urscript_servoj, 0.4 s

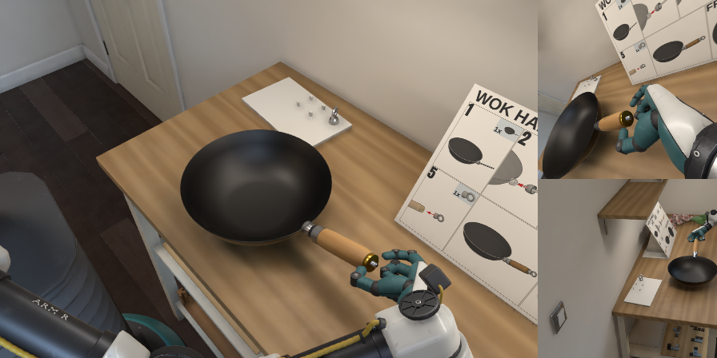R joints 39 51 62 101 -87 18, 530 -425 114, -9 92 -39, 97 -1 -25, 29, tips 16 16 107, 16 78 107, 6 43 73, -10 40 64, -22 40 57. Torso joints 314. Base. Camera 186 -645 732, 39 55 -74, 80 -60 -3
servoj([0.6885, 0.8916, 1.0825, 1.7656, -1.5121, 0.3110])
rq_move(177)
set_thumb([0.016, 0.016, 0.107])
set_index([0.016, 0.078, 0.107])
set_middle([0.006, 0.043, 0.073])
set_ring([-0.010, 0.040, 0.064])
set_little([-0.022, 0.040, 0.057])
set_torso([0.314])
set_base([0.000, 0.000, 0.0000])

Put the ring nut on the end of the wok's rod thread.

servoj([0.7865, 0.8817, 0.9548, 1.7183, -1.5818, 0.2564])
rq_move(178)
set_thumb([0.015, 0.016, 0.107])
set_index([0.016, 0.078, 0.108])
set_middle([0.006, 0.044, 0.074])
set_ring([-0.010, 0.041, 0.065])
set_little([-0.021, 0.039, 0.059])
set_base([0.000, 0.000, -0.0006])
